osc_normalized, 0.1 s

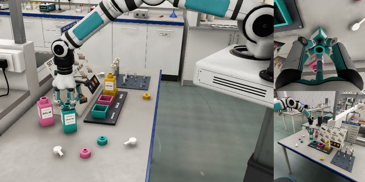R 660 336 119, 1 0 -100, 51 86 1, 25, tips 0 -21 146, 19 -7 146, 11 17 146, -12 17 146, -19 -6 146. Base. Camera -153 900 633, 56 -71 -42, -77 -63 4

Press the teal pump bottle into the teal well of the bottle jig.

[-0.004, -0.003, 0.016, 0.000, 0.000, 0.000, 0.87, 0.000, 0.000, 0.000, 0.000, 0.000, 0.000, 0.000, 0.000, 0.000, 0.000, 0.000, 0.000, 0.000, 0.000, 0.000, 0.000, 0.000, 0.000]
